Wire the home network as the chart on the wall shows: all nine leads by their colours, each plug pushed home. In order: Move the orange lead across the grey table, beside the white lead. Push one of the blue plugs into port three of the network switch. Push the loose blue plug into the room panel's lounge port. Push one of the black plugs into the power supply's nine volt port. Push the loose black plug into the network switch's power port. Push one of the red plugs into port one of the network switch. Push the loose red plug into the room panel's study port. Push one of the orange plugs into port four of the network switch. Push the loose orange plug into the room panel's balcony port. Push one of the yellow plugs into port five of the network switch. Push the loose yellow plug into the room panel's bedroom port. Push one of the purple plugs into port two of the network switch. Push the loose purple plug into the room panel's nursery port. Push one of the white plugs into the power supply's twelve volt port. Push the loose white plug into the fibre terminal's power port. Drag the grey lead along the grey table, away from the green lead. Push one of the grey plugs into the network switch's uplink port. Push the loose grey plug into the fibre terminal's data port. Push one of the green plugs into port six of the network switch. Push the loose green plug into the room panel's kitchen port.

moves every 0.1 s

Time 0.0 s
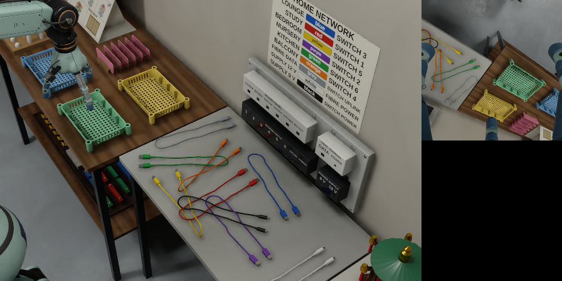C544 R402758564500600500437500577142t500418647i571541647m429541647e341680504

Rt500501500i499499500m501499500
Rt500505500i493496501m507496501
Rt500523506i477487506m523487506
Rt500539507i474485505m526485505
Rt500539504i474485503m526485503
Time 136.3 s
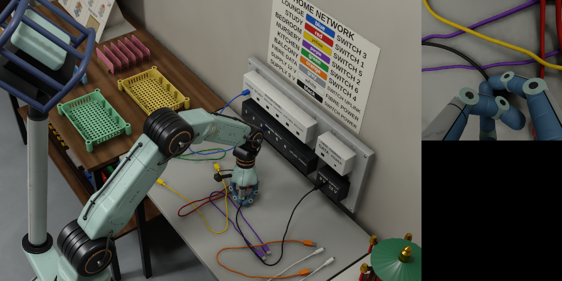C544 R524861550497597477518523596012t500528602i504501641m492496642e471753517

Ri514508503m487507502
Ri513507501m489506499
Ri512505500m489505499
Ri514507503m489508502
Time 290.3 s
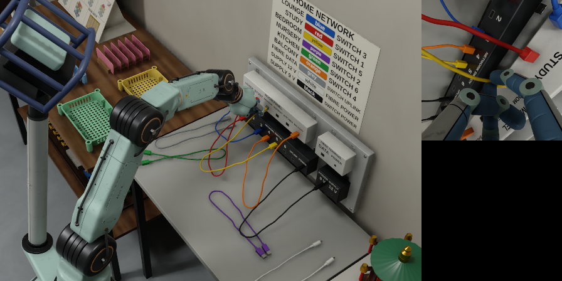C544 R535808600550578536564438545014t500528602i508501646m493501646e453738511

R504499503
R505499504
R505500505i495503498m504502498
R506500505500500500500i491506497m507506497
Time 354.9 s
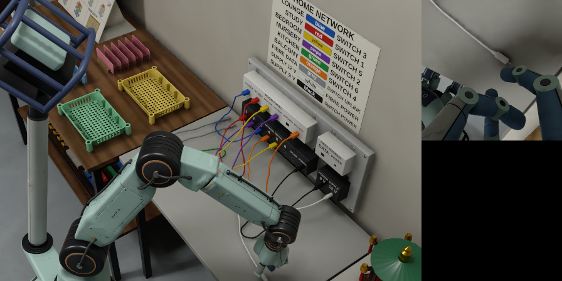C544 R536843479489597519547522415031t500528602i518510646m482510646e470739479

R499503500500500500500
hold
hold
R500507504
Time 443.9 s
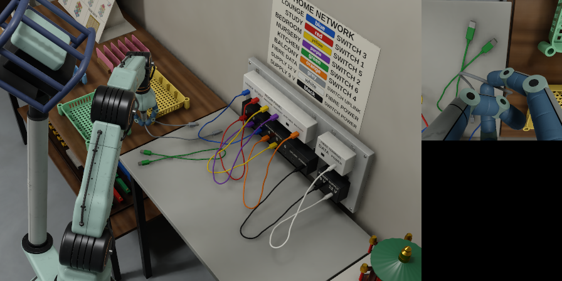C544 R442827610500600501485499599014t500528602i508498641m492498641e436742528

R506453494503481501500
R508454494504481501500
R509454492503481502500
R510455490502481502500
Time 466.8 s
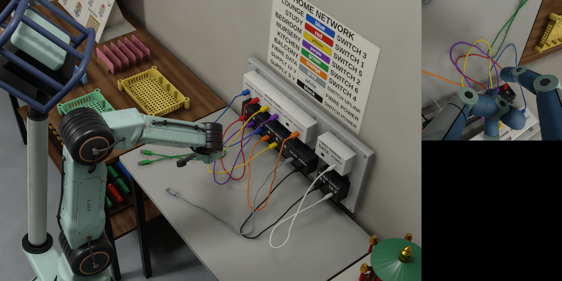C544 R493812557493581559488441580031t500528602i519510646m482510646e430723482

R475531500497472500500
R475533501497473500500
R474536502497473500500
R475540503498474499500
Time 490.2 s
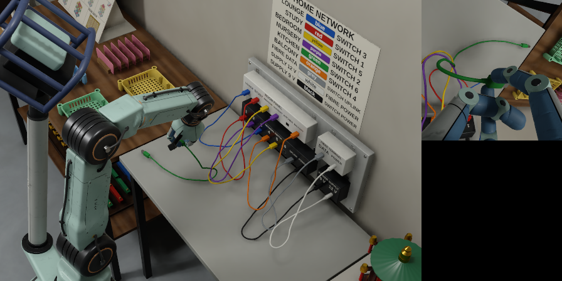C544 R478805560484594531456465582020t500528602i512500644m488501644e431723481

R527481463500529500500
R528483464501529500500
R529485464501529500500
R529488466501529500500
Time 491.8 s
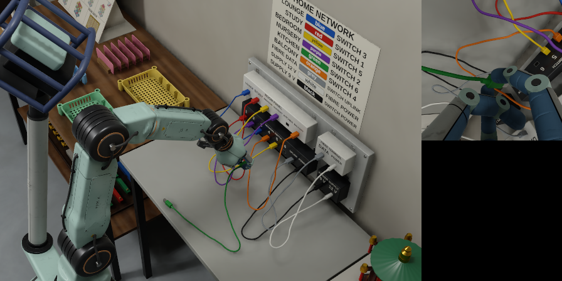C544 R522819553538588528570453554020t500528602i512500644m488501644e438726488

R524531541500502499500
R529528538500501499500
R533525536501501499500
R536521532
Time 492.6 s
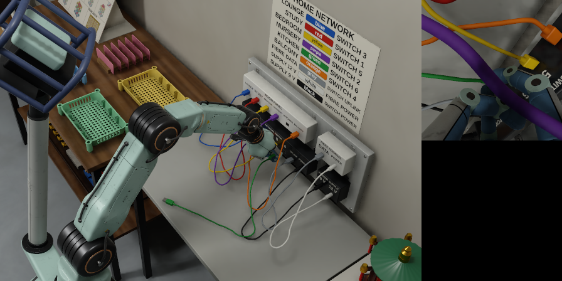C544 R547836578539588527572452551020t500528602i512500644m488501644e464744511

R503502503
hold
hold
R500500501
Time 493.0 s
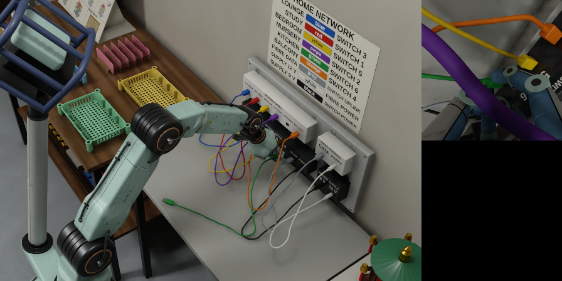C544 R548837579540588527571452551020t500528602i512500644m488501644e465745511

R502500502500500499500
R503499503
R504499503500500498500
R504499503500501498500
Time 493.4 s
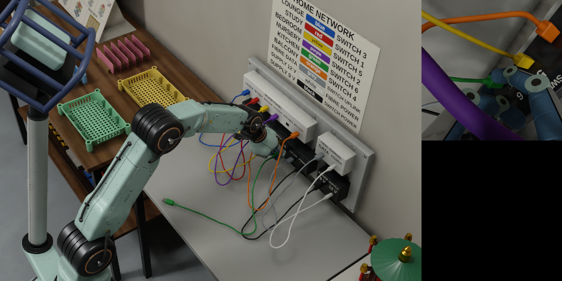C544 R550837580541587527570450551020t500528602i512500644m488501644e465745512

R504499503
R504500503500500499500
R505500503
R505500503500500499500
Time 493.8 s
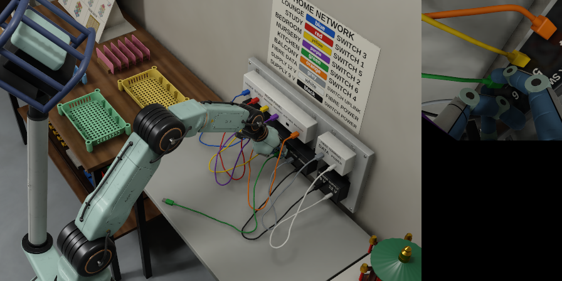C544 R552836581543586527570449551020t500528602i512500644m488500643e466746513

R504501503503500496500
R503501503506500492500
R504500503504500494500
R505500504
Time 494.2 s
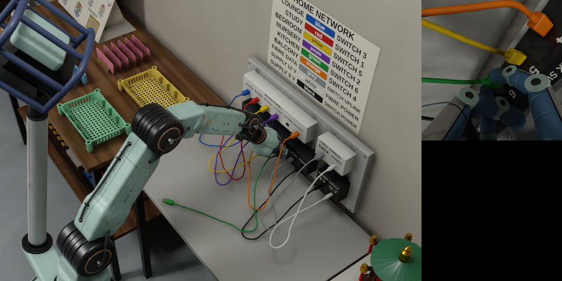C544 R553837582549581531566442548020t500528602i512499643m488499643e465746512

R506500504
R506500504
R506500505
R507500505
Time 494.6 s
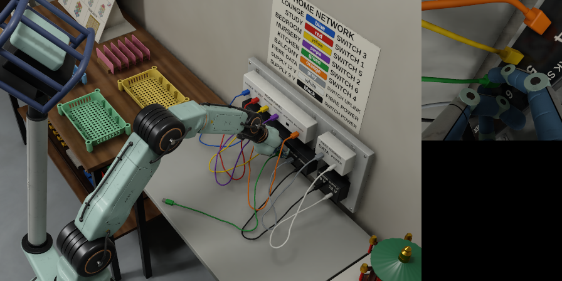C544 R555836583549582531566442548020t500528602i512496642m488496641e466747513

R507500506
R508501506
R507500506501500499500
R508500506
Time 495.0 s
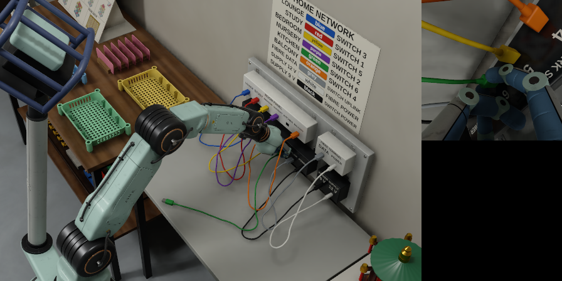C544 R556836584549581531566442548022t500528602i512493640m487493640e467748514

R509501506
R501501501500500500500
hold
hold
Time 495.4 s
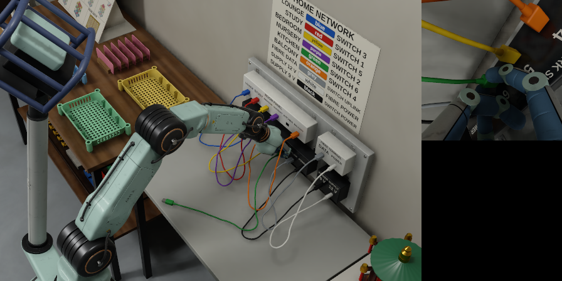C544 R556836584549581531566442548021t500528602i512494641m487494641e467748514

hold
hold
hold
R497501498
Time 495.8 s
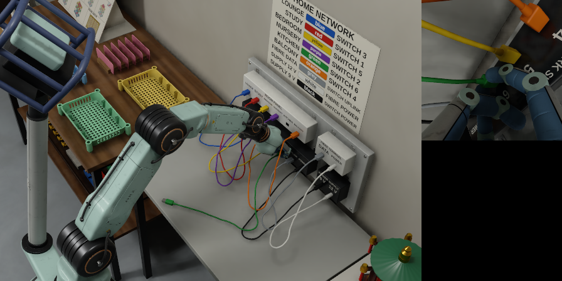C544 R556836584549581531566442548022t500528602i512494641m487494641e467748514

R492501495
R493501496
hold
hold
hold
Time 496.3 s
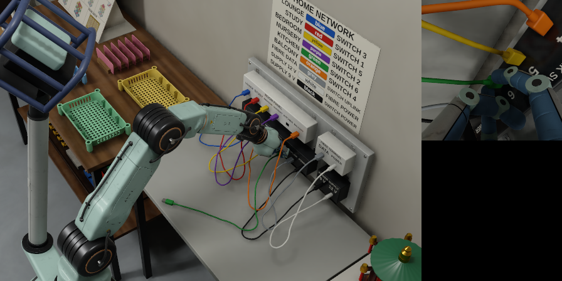C544 R554837583549581531566442548020t500528602i512502644m487502644e466746513

hold
Ri496501497m506501496
Ri510506498m490506498
Ri510506498m490506498
Ri511505498m489505498
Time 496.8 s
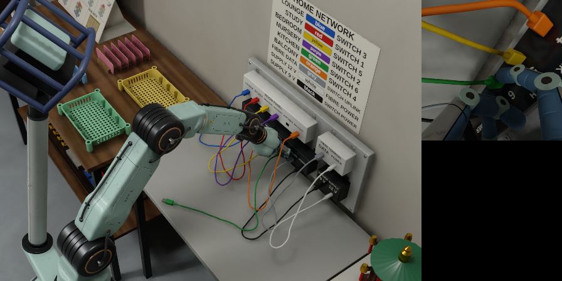C544 R553837583549581531566442548030t500528602i519506642m480506642e466746513

R500500500i507505501m493505501
Ri500503504m500503504
Ri497502504m504502504
Ri495501503m506501503
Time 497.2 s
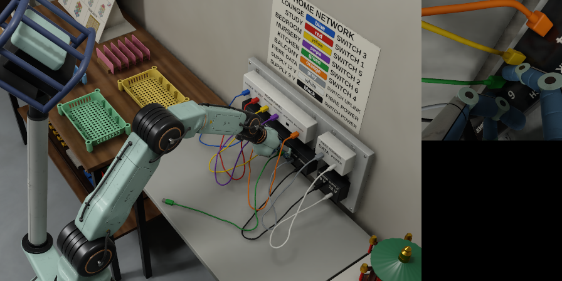C544 R554837583549581531566442548035t500528602i521510645m478510645e466746513

Ri496500502m505500502
hold
hold
hold
R492495495
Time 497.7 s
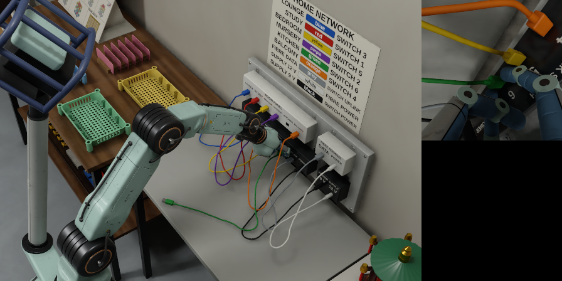C544 R554837583549581531566442548031t500528602i518510647m482510647e466746513

R484489488
R475483482500499500500
R469481479500498501500
R465478476500497502500
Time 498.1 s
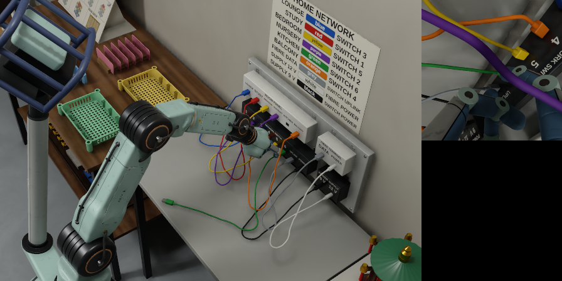C544 R543831575549581532565442548031t500528602i518510647m482510647e457737505

R463478475499496502500
R461479474499493503500
R460480475498490504500
R460482475497485505500
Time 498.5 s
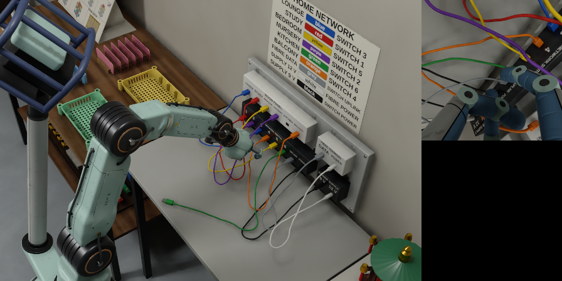C544 R526822565543583536562444556031t500528602i518510647m482510647e443728492

R460484476496481505500
R462488479496476505500
R466493482496473504500
R471497486496472503500
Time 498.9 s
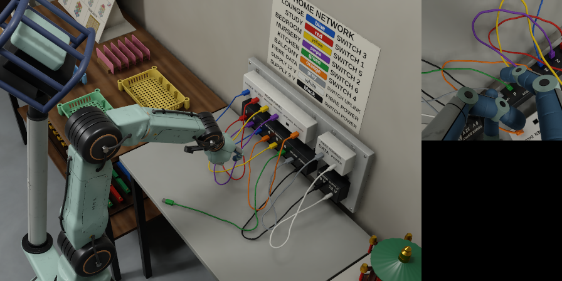C544 R509817555524587542542451576031t500529602i518510647m482510647e432724483

R474501489496472503500
R476504491497472502500
R478506493498472502500
R479508494499472501500
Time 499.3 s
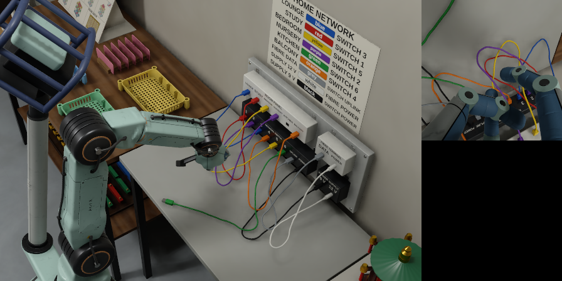C544 R498818551504589544508455589031t500528602i518510647m482510647e430723482

R479510496499471501500
R480512497500472501500
R481513498501472501500
R482515498501472501500
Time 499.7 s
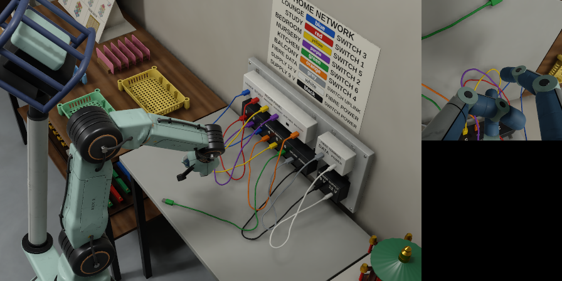C544 R488823550485589542470455584031t500529602i518510647m482510647e434724484

R481517499502472501500
R481519500502472502500
R482521501502473502500
R481525501502472502500
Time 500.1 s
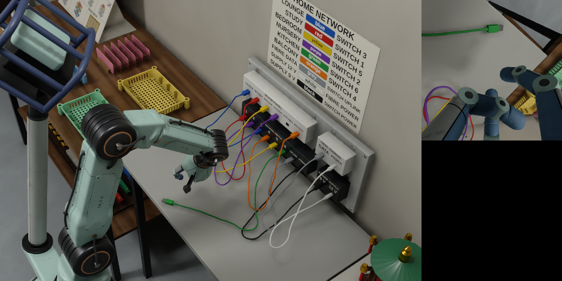C544 R479831549467588534439452563031t500528602i518510647m482510647e441727489

R480528501502473503500
R481532502502475503500
R484533502502479503500
R488528501501486502500
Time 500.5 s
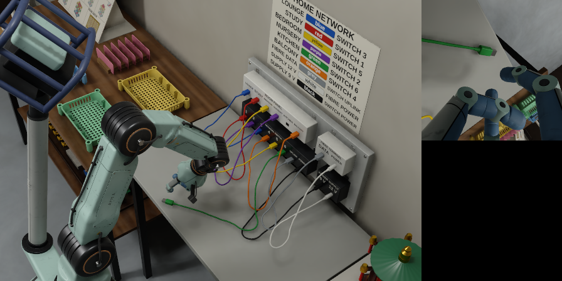C544 R471845550452585522423447535031t500528602i518510647m482510647e451732498

R493520500500493501500
R496511500500497500500
R499503500500499500500
R500500500
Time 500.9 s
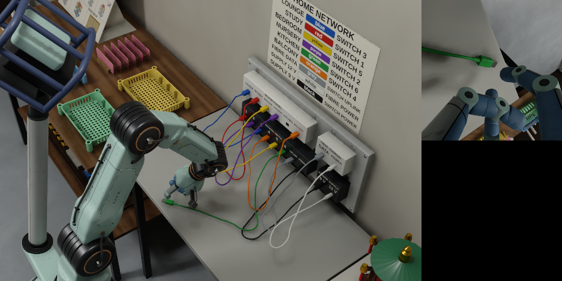C544 R469850550450585518421447530031t500528602i518510647m482510647e454734501

hold
R500501500
R500507500
R501515500
R501521500500501500500
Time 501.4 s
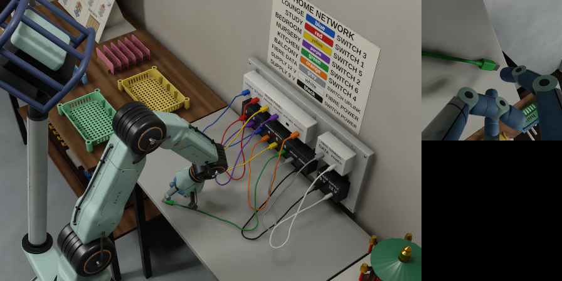C544 R469853550450585518421447530031t500528602i518510647m482510647e456736502

R501523499
R500519499
R500513500
R500506500
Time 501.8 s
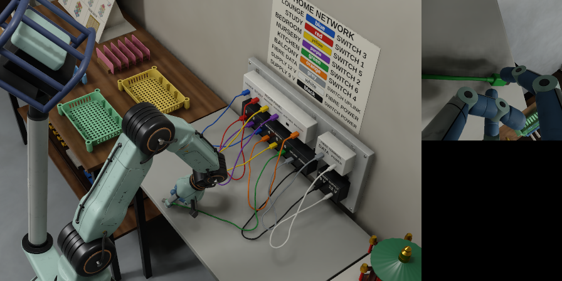C544 R469861550450584519421446531031t500528602i518510647m482510647e461739506

R500502500
hold
hold
Ri492496500m509495500
Ri480489490m520489490
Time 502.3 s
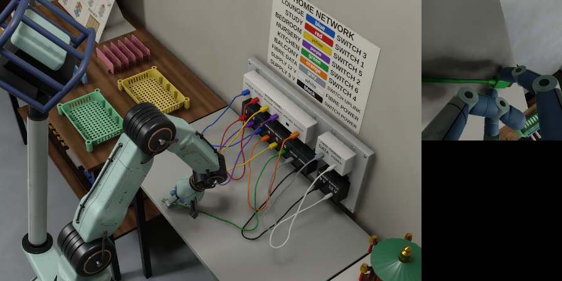C544 R469862550450585519421447531030t500528602i517510647m483510647e461740506

Ri480489489m520489489
Ri478488486m522488486
Ri477493485m523492485
Ri475496485m524495485
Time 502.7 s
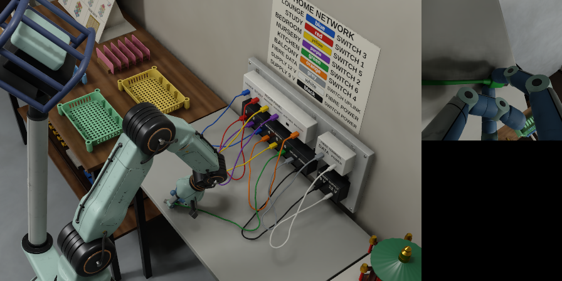C544 R469862550450585519421447530020t500528602i513501644m488501644e461740506

hold
Ri476498486
hold
hold
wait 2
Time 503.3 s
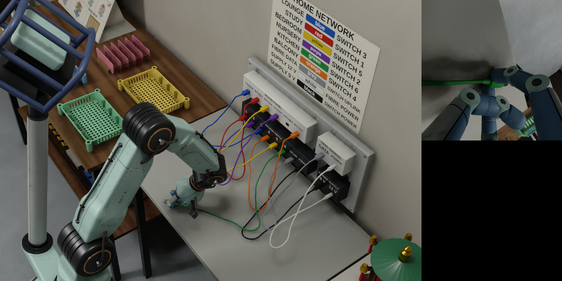C544 R469862550450585519421447530020t500528602i512501644m488502644e461740506

R502490499500501499500
R505477498500503498500
R508465497499507497500
R512456496498512496500
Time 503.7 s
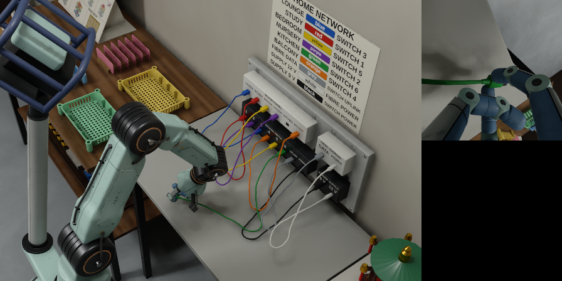C544 R472850549455586522422450537020t500528602i512501644m488501644e455735501

R516452495498519497500
R518453495498525498500
R519458496498528498500
R519463497499528498500
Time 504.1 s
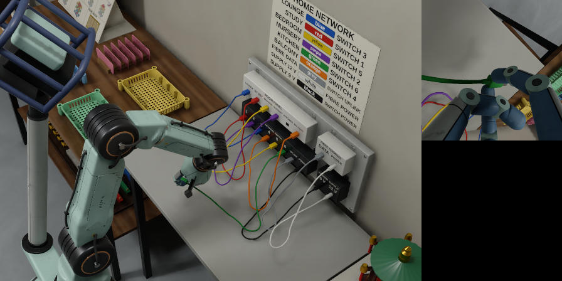C544 R479833547467589532436454562020t500528602i512501644m488501644e441727489

R519468498499528499500
R519472499499529500500
R519474500499529500500
R520475501500529499500
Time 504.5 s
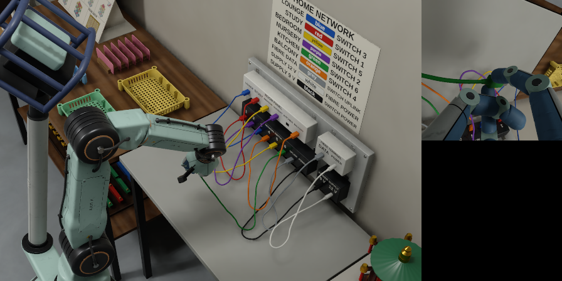C544 R489818547487589543473455585020t500528602i512501644m488501644e432724483

R520478503500529499500
R521480505500529500500
R523480507501529500500
R524482509501529500500
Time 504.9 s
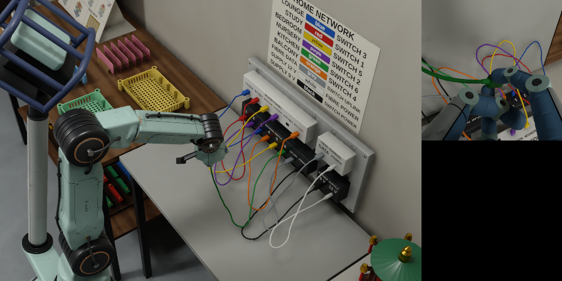C544 R499809549506589545512455588020t500528602i512501644m488501644e427723480

R525484512501529499500
R528486515502529499500
R533487519503529498500
R537490522503529498500
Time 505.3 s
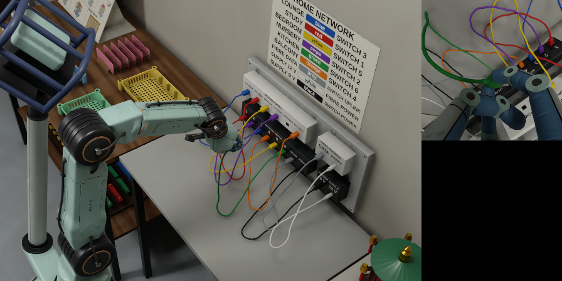C544 R514803556527588540548452574020t500528602i512501644m488501644e429723481

R540494526503527498500
R542498529503524497500
R543503531502519497500
R542507531502515498500
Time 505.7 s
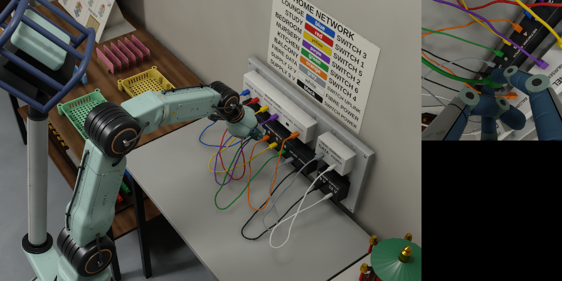C544 R532803568541586532567448553020t500528602i512501644m488501644e442727492

R540510529501511498500
R535511525501507498500
R527510519
R519508513
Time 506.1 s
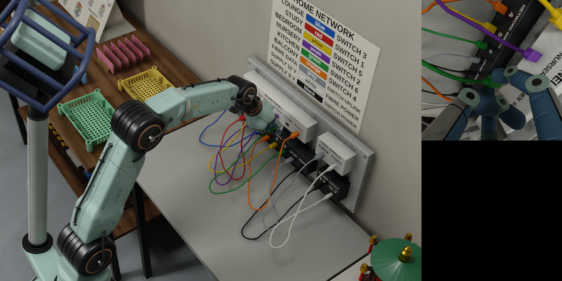C544 R546807578545585529571447546020t500528602i512501644m488501644e455735503

R510504506
R503501502
hold
hold
hold
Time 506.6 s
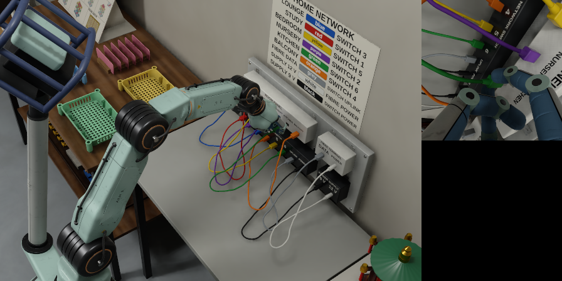C544 R548807579545584529571446546020t500528602i512501644m488501644e457737505

hold
R501500501499500499500
R503500502499500498500
R504500503499500497500
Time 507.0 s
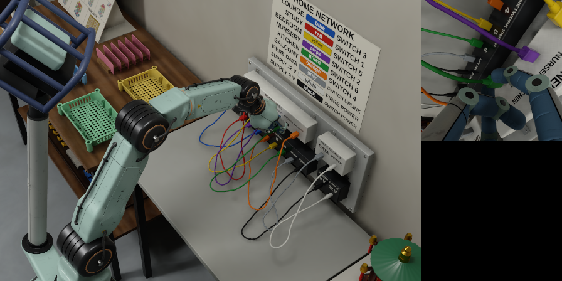C544 R549807580547584528570445547020t500528602i512501644m488501644e457737506

R504500503499499498500
R504500503499499499500
R505500503499500499500
R504500503
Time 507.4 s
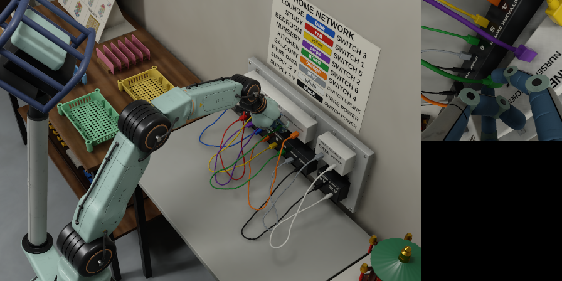C544 R551807581548583527568445548020t500528602i512501644m488501644e458739507

R504500503
R504500503502500498500
R504501503503500496500
R505501503
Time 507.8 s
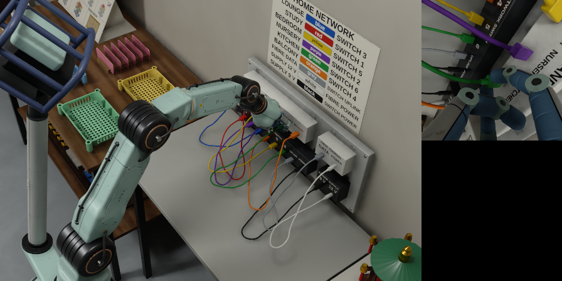C544 R552807582551581529566441547020t500528602i512499643m487499643e458739507

R505501504
R506501504
R506501504
R507501504
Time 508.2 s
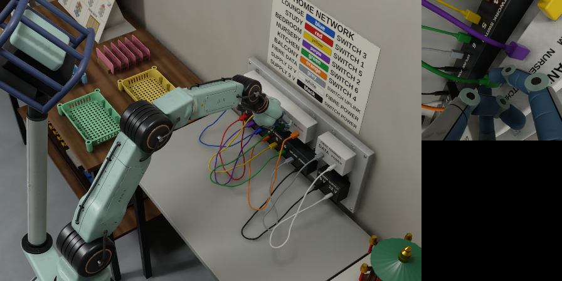C544 R554807583551581529566441547020t500528602i512497642m488496642e459740508

R507502504
R508502505
R509502506
R509502506
